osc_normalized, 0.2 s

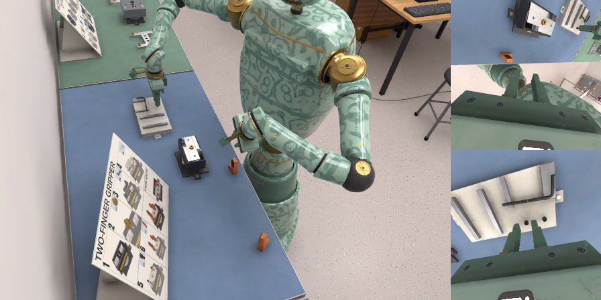R 341 -394 50, 1 1 -100, -34 -94 -2, 23. L 328 92 201, -19 -53 -82, -28 -78 57, 25. Base. Camera 948 716 1040, -47 -52 -71, -78 62 7

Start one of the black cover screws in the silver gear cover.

[-0.001, 0.007, -0.002, 0.000, 0.000, 0.000, 0.57, 0.000, 0.000, 0.000, 0.000, 0.000, 0.000, 0.54, 0.000, 0.000, 0.000]
